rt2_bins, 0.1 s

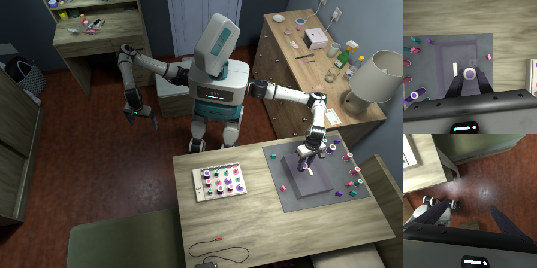R 381 -355 252, 0 0 -100, 0 -100 0, 128. L 409 543 188, 21 12 -97, 50 -87 0, 37. Base. Camera 1007 124 1375, -49 -12 -86, -22 98 -1

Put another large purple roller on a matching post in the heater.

0 128 128 128 128 128 128 0 134 111 128 128 128 128 202 128 128 128
